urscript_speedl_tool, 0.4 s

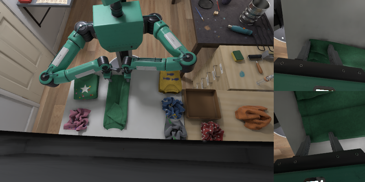R -220 953 500, 5 100 0, -4 0 -100, 50. L -81 954 498, -5 100 1, -3 0 -100, 47. Base. Camera 970, -1 93 37, 100 1 0

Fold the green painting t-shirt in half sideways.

speedl(in_tool([-0.003, -0.001, 0.000, 0.00, 0.00, 0.00]), a=5) # right
rq_move(149) # right
speedl(in_tool([0.000, 0.000, 0.000, 0.00, 0.00, 0.00]), a=5) # left
rq_move(145) # left
set_base([0.000, 0.000, 0.000])
